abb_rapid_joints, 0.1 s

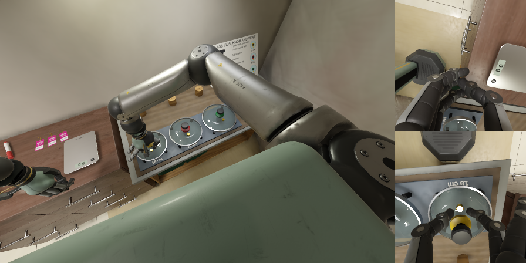R joints 88 -5 -111 83 -67 1 85, 458 95 107, 1 2 -100, -7 100 2, 22, tips 0 -21 145, 23 102 129, 0 19 147, -23 99 132. L joints 104 79 -120 113 -74 -4 -45, 406 444 156, 0 0 -100, 98 20 0, 0, tips 0 5 140, 23 7 141, 0 -6 147, -23 7 141. Torso joints 822. Base. Camera 115 -24 735, 47 -20 -86, -38 -92 0
T_ROB_R: MoveAbsJ [88.5,-5.3,-111.2,82.8,-67.4,0.6,84.7], vmax, fine, tool0;
T_ROB_R: g_MoveTo 22.5;
T_ROB_R: Set_thumb [0.0,-20.7,144.7];
T_ROB_R: Set_index [23.0,102.3,129.4];
T_ROB_R: Set_middle [0.0,19.5,146.6];
T_ROB_R: Set_ring [-23.0,99.4,132.0];
T_ROB_L: MoveAbsJ [104.2,78.6,-120.3,112.9,-73.8,-3.8,-45.3], vmax, fine, tool0;
T_ROB_L: g_MoveTo 0.0;
T_ROB_L: Set_thumb [0.0,4.9,139.9];
T_ROB_L: Set_index [23.0,6.8,141.5];
T_ROB_L: Set_middle [0.0,-6.1,147.0];
T_ROB_L: Set_ring [-23.0,6.8,141.4];
Set_torso [822.3];
Set_base [0.0,0.0,0.0];

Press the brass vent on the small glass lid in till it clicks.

T_ROB_R: MoveAbsJ [87.8,-5.6,-112.1,82.0,-66.6,0.3,84.3], vmax, fine, tool0;
T_ROB_R: g_MoveTo 22.2;
T_ROB_R: Set_thumb [0.0,-20.9,144.6];
T_ROB_R: Set_index [23.0,102.9,129.4];
T_ROB_R: Set_middle [0.0,19.1,146.4];
T_ROB_R: Set_ring [-23.0,103.4,128.0];
T_ROB_L: MoveAbsJ [103.9,78.5,-120.4,112.7,-73.4,-4.0,-45.4], vmax, fine, tool0;
T_ROB_L: Set_thumb [0.0,12.6,142.4];
T_ROB_L: Set_index [23.0,-1.4,145.6];
T_ROB_L: Set_middle [0.0,-4.1,146.5];
T_ROB_L: Set_ring [-23.0,-1.4,145.5];
Set_torso [824.5];
Set_base [0.0,-0.1,0.0];
